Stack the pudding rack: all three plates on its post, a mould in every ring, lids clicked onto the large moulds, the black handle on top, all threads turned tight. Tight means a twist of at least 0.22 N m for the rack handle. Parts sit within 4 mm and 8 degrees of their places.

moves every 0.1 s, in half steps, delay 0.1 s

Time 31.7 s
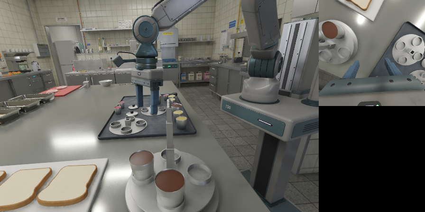C520 R489547375495600496441500581074e569446387

R548516599498498501500e527464542
R549516597498498504500
R548516599
R548514599500500503500
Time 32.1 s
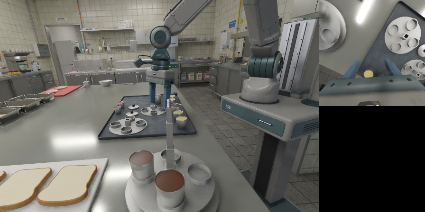C520 R498550393493600494440500580074e573440395

R548516599498500501500
R549516597498500501500
R548516599500498503500
R546516597500498503500
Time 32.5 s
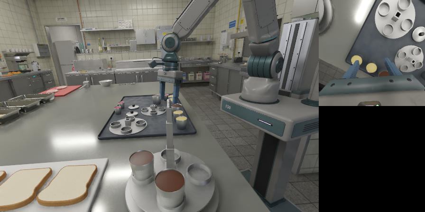C520 R510554416491599493440500580074e577434409

R547520594498500504500
R539528580
R529536558
R516534533
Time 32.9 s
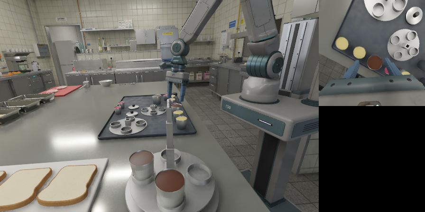C520 R518558431489599491440500580074e578433416

R506518513
hold
hold
R500500500
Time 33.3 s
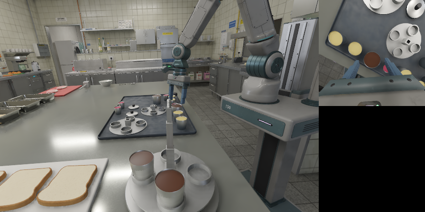C520 R519562434489599492440500580074e575434418

R500508500500498500500
R500524500
R500534500
R498534501e470516499
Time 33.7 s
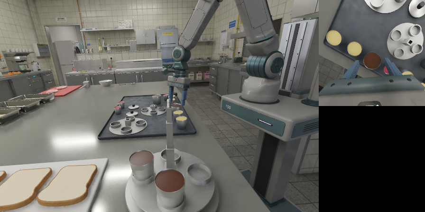C520 R519565434489599492439500579074e573435418

R500528500e476514500
R500520500e482510503
R501514502e488506504
Re494502502
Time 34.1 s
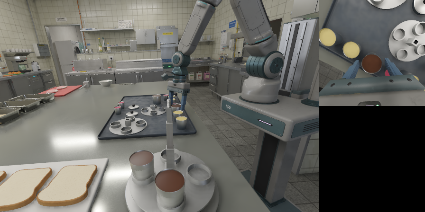C520 R519570434489599492439500579074e568438419

hold
hold
R500500500500500500460
R500500500500500500460
R500500500500500500460
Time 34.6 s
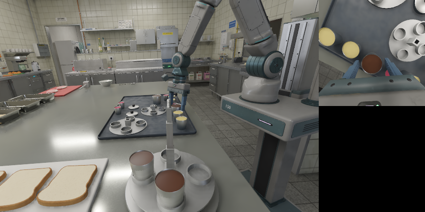C520 R519571434489599492439500579057e567438419

R500498500500500500490
R500486500500500500490
R500464500500500500490
R500440500
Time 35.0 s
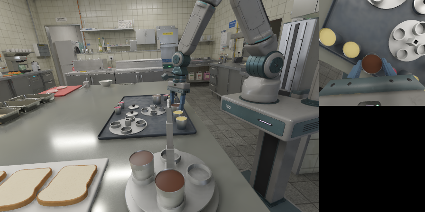C520 R519567434489599492439500579057e570436418

R500422500
R499414496
R498414484
R494430460
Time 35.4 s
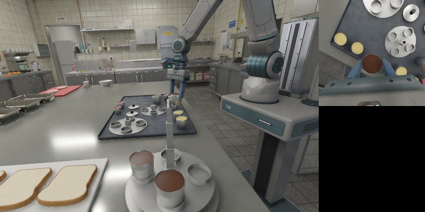C520 R519550433489599492439500579057e584430418

R488454430500502500500
R484478408
R483496397498502501500
R482504395
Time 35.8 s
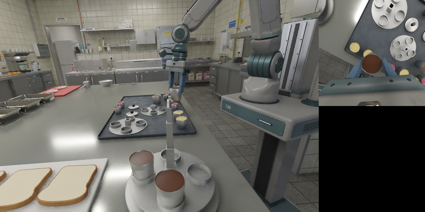C520 R516544418489599492440500580057e589428416

R483508392
R483508392499502498500e486516449
R484508394e485518444
R484508394
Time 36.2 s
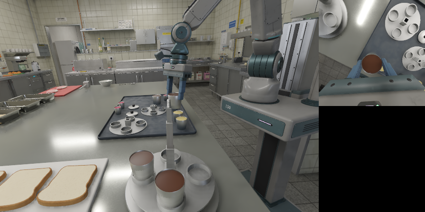C520 R512546396490599492441500581057e586431407

R482508395498502501500
R482508395
R482508395
R484508394500502500500
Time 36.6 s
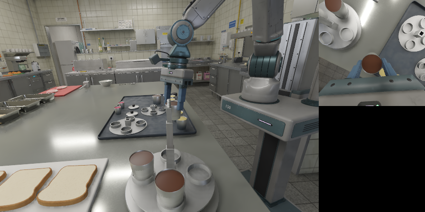C520 R508548374489599492442500582057e583435396

R484508394
R483508397
R482512402498502501500
R486520417
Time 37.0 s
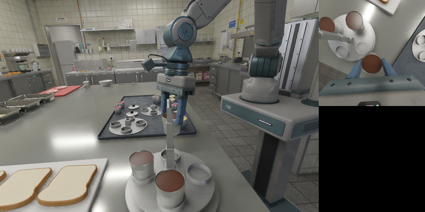C520 R504550350489599492443500582057e579444381

R492532440e488536455
R496530466
R498514487
hold
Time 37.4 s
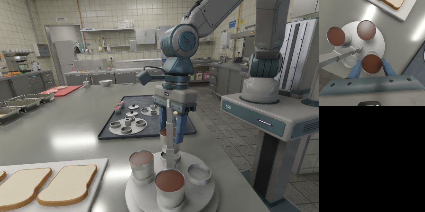C520 R503556341489599492444500583057e577449374

hold
R498508504
R496518505
R498524504
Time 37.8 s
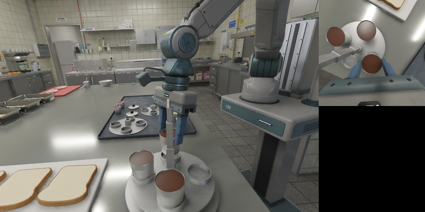C520 R503557341489599492444500583057e577449374

R500522503
R501520502
R500518500
R500510500
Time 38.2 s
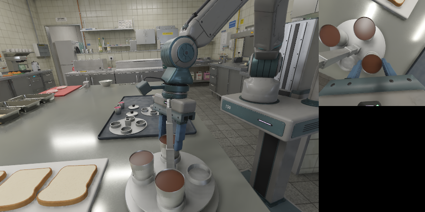C520 R503562342489599492444500583057e575452373

R500502500
hold
hold
R500500500500500500518
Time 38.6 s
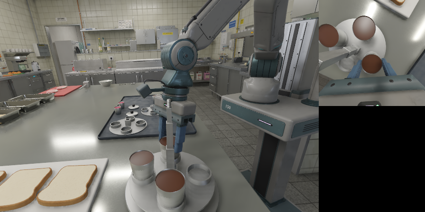C520 R502563342489599492444500583057e575452373

hold
hold
hold
R500486500
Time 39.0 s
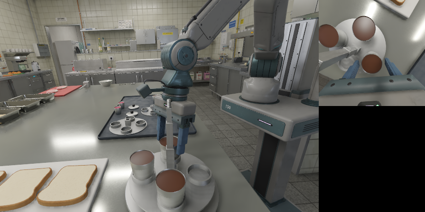C520 R502563342489599492444500583075e575452373

R500462500
R501438504
R500422514
R498426538500502500500
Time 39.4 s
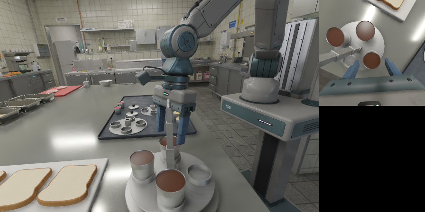C520 R503551343489599492444500583075e578447377

R496446567500508497500
R494474592502512496500
R492496606502514496500
R494508612500514497500e495484535
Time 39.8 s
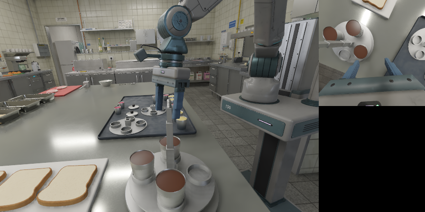C520 R501544360490599493450501587075e580441386

R492512613500514497500
R491510612502512496500
R492512613502512496500
R494510612502514496500
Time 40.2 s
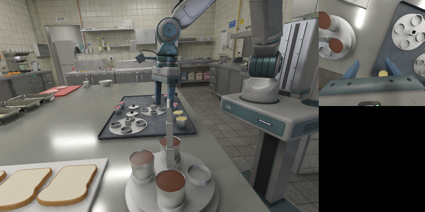C520 R500547384492600495458502591075e577438394

R494510612502514499500
R492510611502512499500
R494512612502512496500
R494512612502514496500e474506526
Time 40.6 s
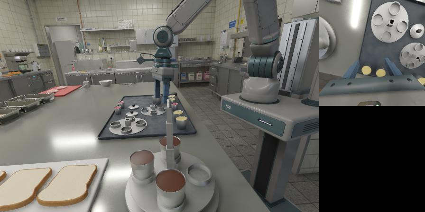C520 R499549407493600496467502594075e573438401

R492512611502514496500e471508525
R492510611502512496500e469510529
R494510612500512497500e467512533
R494510612500514497500
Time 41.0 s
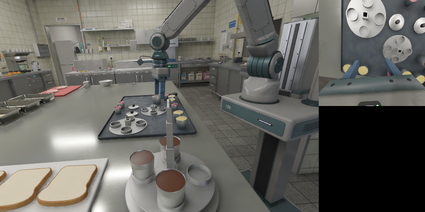C520 R498551430496600497476502597075e567440408

R492510611503514498500
R492510611503512498500
R494510612500512497500
R494510612500514497500
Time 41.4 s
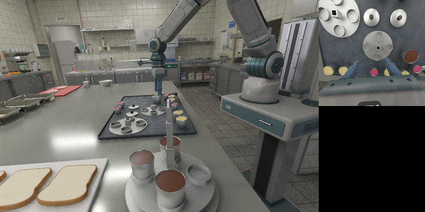C520 R497553451497600498484501599075e561443414

R494510612502514496500
R493512608503512498500
R494514607502514499500e458536544
R494522592502512499500e460538540
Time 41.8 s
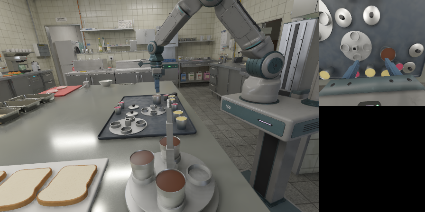C520 R495556477499600499495501600075e550450426

R496534567
R498532538502502499500
R499516516
R500504503
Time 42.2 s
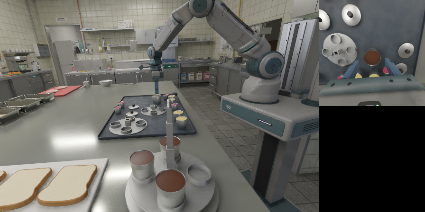C520 R495561486501600500498500600075e546455432

hold
hold
R500516500498502501500
R500530500
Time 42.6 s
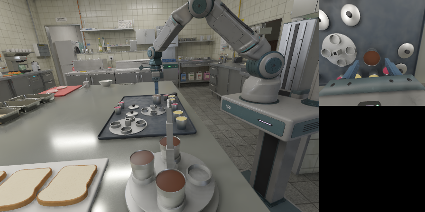C520 R495562486500600500499500600075e545456432

R498536501
R497532500
R500526500
R502518499
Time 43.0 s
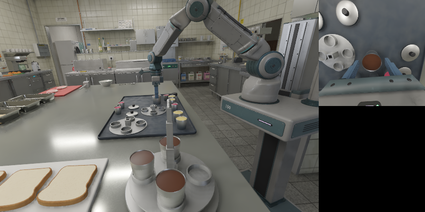C520 R494569486500600499499501600075e542459434

R500510500
hold
R500500500
hold
R500498500500500500460
R500500500500500500460
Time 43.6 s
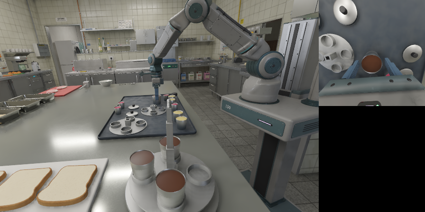C520 R494571486500600499499501600075e542460434

R500500500500500500460
hold
hold
R500500500500500500490
R500496500500500500490
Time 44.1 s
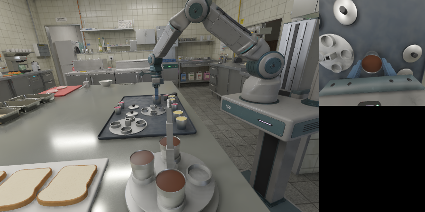C520 R494571486500600499499501600057e542460434

R500474497500500500490
R503450490
R508434470
R515434445
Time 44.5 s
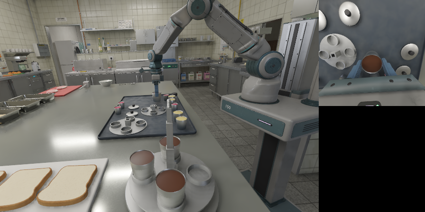C520 R495564485500600499499501600057e544457433

R520454417
R525476399e541464437
R524490392
R525494389
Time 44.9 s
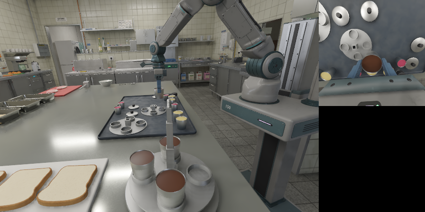C520 R499556467500600500499500600057e553448422

R528494390
R526494388
R525494389
R525496389499502498500
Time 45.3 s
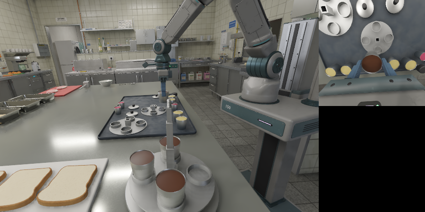C520 R505555441500600500499500600057e566440409

R528496390e542486456
R526494388e542488456
R525494389e543488460
R526494391e541490464
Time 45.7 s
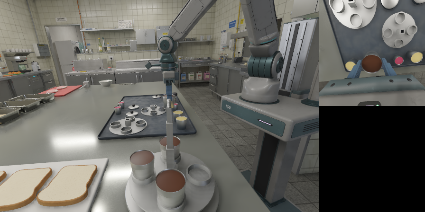C520 R510554421500600500500500600057e572438402

R526496391
R526496388
R526494388
R528492390
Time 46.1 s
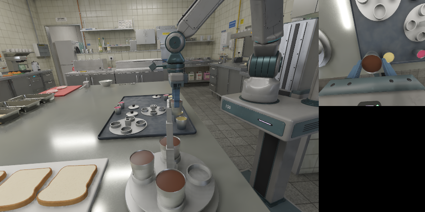C520 R515553395500600500500500600057e582437393

R526494391498502501500
R526496391
R525494389e526512457
R525494389499500498500e524516454
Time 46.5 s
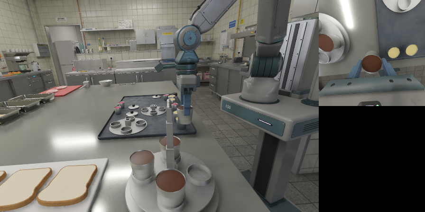C520 R521552372500600500501500600057e588438385

R519496389
R514496388
R504496387
R495498389
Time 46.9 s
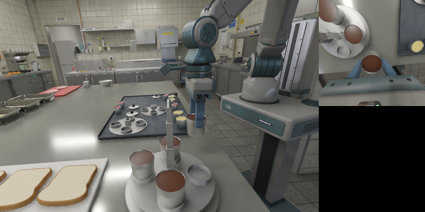C520 R524551351501600500501500600057e591441378

R484502391
R477506398
R481520421498502501500
R486530446e487542460
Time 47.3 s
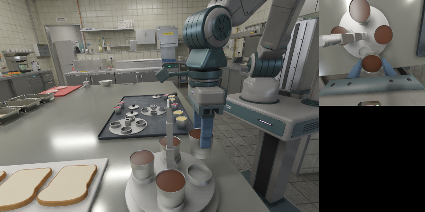C520 R520553327500600500502500600057e588452364

R492522474
hold
hold
hold
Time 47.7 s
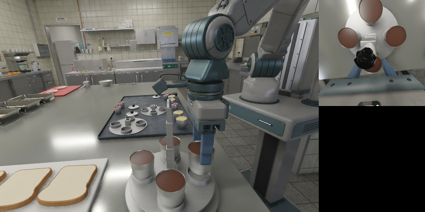C520 R519556324500600499502501600057e587456361

R497508502
R495518503
R498522504
R501522502
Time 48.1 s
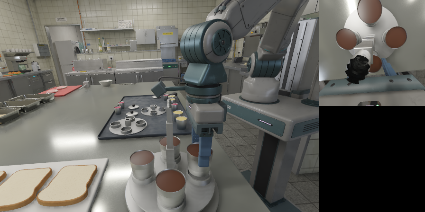C520 R518559324500600499502501600057e586457361

R503520500
R500516500
R500508500
hold
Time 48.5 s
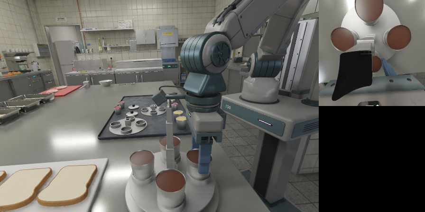C520 R518563324500600499502501600057e585458360

hold
R500500500500500500513
hold
hold
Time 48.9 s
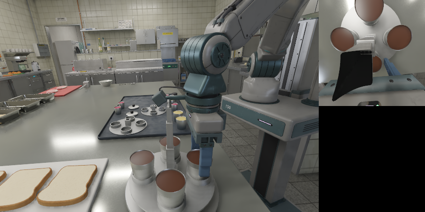C520 R518563324500600499502501600070e585458360

hold
R500496503
R500476503
R500452507
R500436524500496503500
R500438549499492506500
